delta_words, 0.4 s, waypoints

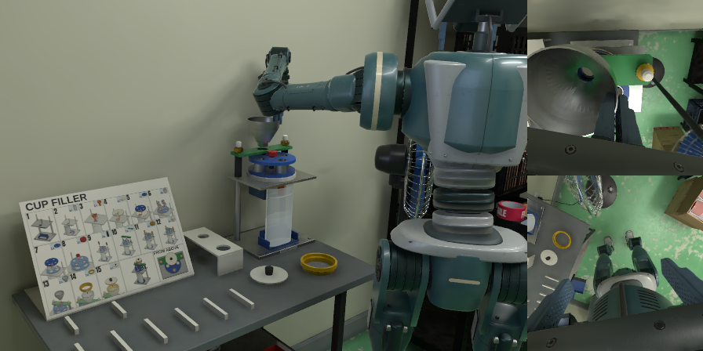R 534 32 1410, 0 100 0, 98 0 -18, 110. L 55 296 1712, 0 100 0, 91 0 42, 4. Base. Camera 705, 1 27 96, 100 -3 0

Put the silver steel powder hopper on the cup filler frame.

R right 0 L left 1 down 10 tipaway 0 close 4 B500500500
